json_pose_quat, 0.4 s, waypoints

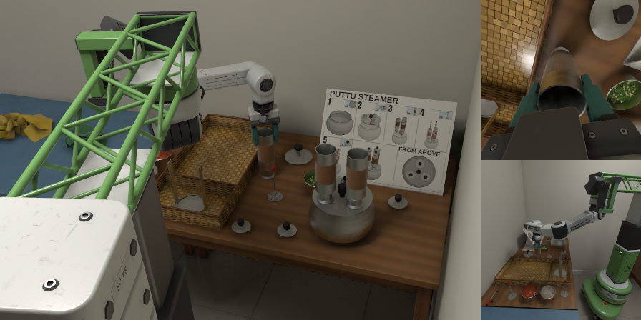R 807 -150 152, 0 0 -100, 28 -96 0, 59. Base. Camera -796 -369 1249, 79 15 -59, 13 -99 -8
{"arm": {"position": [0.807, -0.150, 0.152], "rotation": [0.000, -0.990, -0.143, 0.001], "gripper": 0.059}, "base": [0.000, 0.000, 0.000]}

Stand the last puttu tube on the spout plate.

{"arm": {"position": [0.794, -0.166, 0.220], "gripper": 0.049}}
